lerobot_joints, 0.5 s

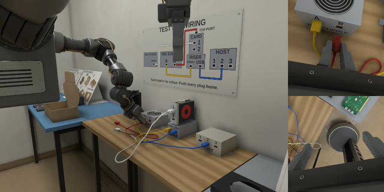R joints 147 45 -122 133 -73 35 -149, 381 -309 379, 0 0 -100, -64 -77 0, 110. L joints 87 19 -126 107 -56 -53 2, 566 182 47, 64 7 -77, 11 -99 0, 18. Torso joints 753. Camera 72 -671 375, 50 84 -19, 86 -51 -2
{"right_j1.pos": 147.4, "right_j2.pos": 45.4, "right_j3.pos": -122.4, "right_j4.pos": 132.6, "right_j5.pos": -72.9, "right_j6.pos": 35.4, "right_j7.pos": -148.8, "right_grip.pos": 100, "left_j1.pos": 86.8, "left_j2.pos": 18.5, "left_j3.pos": -126.2, "left_j4.pos": 107.0, "left_j5.pos": -56.2, "left_j6.pos": -53.0, "left_j7.pos": 2.2, "left_grip.pos": 16, "t1.pos": 752.7}

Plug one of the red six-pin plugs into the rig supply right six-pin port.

{"right_j1.pos": 147.3, "right_j2.pos": 45.4, "right_j3.pos": -122.4, "right_j4.pos": 132.7, "right_j5.pos": -72.8, "right_j6.pos": 35.3, "right_j7.pos": -148.7, "right_grip.pos": 100, "left_j1.pos": 85.7, "left_j2.pos": 20.1, "left_j3.pos": -123.5, "left_j4.pos": 104.5, "left_j5.pos": -54.8, "left_j6.pos": -52.0, "left_j7.pos": -3.0, "left_grip.pos": 0, "t1.pos": 753.3}
